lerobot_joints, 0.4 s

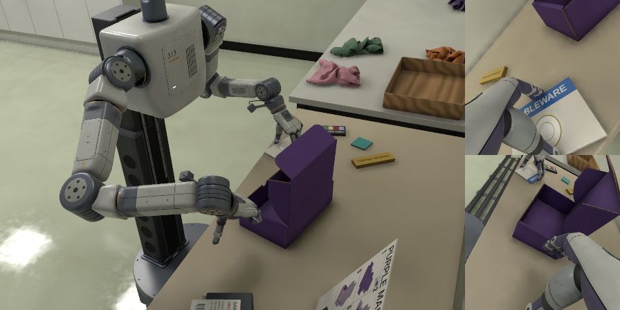R joints 36 54 -30 93 95 -90 -53, 475 -296 140, -18 -2 -98, 15 99 -4, 96, tips 15 -12 123, 21 106 124, 5 106 125, -13 107 122, -28 103 103. L joints -27 20 5 132 24 -66 -6, 356 249 16, 3 -1 -100, -96 27 -3, 96, tips 15 13 123, 24 -103 125, 6 -104 126, -10 -41 57, -22 -41 52. Torso joints 720. Base. Camera 984 -989 964, -47 67 -57, 84 54 -7
{"right_j1.pos": 35.6, "right_j2.pos": 53.7, "right_j3.pos": -30.3, "right_j4.pos": 93.4, "right_j5.pos": 95.4, "right_j6.pos": -90.4, "right_j7.pos": -53.4, "right_grip.pos": 100, "right_thumb_x.pos": 14.9, "right_thumb_y.pos": -12.4, "right_thumb_z.pos": 122.9, "right_index_x.pos": 20.8, "right_index_y.pos": 105.6, "right_index_z.pos": 123.9, "right_middle_x.pos": 4.5, "right_middle_y.pos": 106.2, "right_middle_z.pos": 125.3, "right_ring_x.pos": -12.7, "right_ring_y.pos": 106.7, "right_ring_z.pos": 121.7, "right_little_x.pos": -27.7, "right_little_y.pos": 103.2, "right_little_z.pos": 102.9, "left_j1.pos": -27.0, "left_j2.pos": 19.7, "left_j3.pos": 4.8, "left_j4.pos": 132.4, "left_j5.pos": 24.2, "left_j6.pos": -66.1, "left_j7.pos": -6.1, "left_grip.pos": 100, "left_thumb_x.pos": 14.5, "left_thumb_y.pos": 12.5, "left_thumb_z.pos": 122.8, "left_index_x.pos": 23.9, "left_index_y.pos": -103.3, "left_index_z.pos": 125.2, "left_middle_x.pos": 6.4, "left_middle_y.pos": -103.8, "left_middle_z.pos": 126.0, "left_ring_x.pos": -9.7, "left_ring_y.pos": -41.5, "left_ring_z.pos": 56.7, "left_little_x.pos": -21.5, "left_little_y.pos": -40.7, "left_little_z.pos": 51.7, "t1.pos": 720.1, "forward.pos": 0.0, "left.pos": 0.0, "turn_left.pos": 0.0}

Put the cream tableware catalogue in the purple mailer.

{"right_j1.pos": 35.7, "right_j2.pos": 53.6, "right_j3.pos": -30.4, "right_j4.pos": 93.1, "right_j5.pos": 95.3, "right_j6.pos": -90.4, "right_j7.pos": -53.5, "right_grip.pos": 100, "right_thumb_x.pos": 14.9, "right_thumb_y.pos": -12.4, "right_thumb_z.pos": 123.0, "right_index_x.pos": 20.9, "right_index_y.pos": 106.3, "right_index_z.pos": 124.2, "right_middle_x.pos": 4.4, "right_middle_y.pos": 105.5, "right_middle_z.pos": 125.6, "right_ring_x.pos": -12.6, "right_ring_y.pos": 106.5, "right_ring_z.pos": 121.5, "right_little_x.pos": -28.1, "right_little_y.pos": 103.9, "right_little_z.pos": 102.6, "left_j1.pos": -20.1, "left_j2.pos": 20.8, "left_j3.pos": 4.6, "left_j4.pos": 139.8, "left_j5.pos": 24.1, "left_j6.pos": -79.2, "left_j7.pos": -0.1, "left_grip.pos": 90, "left_thumb_x.pos": 15.5, "left_thumb_y.pos": -6.5, "left_thumb_z.pos": 127.4, "left_index_x.pos": 22.9, "left_index_y.pos": -93.3, "left_index_z.pos": 128.2, "left_middle_x.pos": 6.3, "left_middle_y.pos": -96.3, "left_middle_z.pos": 126.8, "left_ring_x.pos": -10.7, "left_ring_y.pos": -42.5, "left_ring_z.pos": 55.7, "left_little_x.pos": -21.2, "left_little_y.pos": -40.9, "left_little_z.pos": 51.6, "t1.pos": 720.6, "forward.pos": 0.0, "left.pos": 0.2, "turn_left.pos": 0.0}
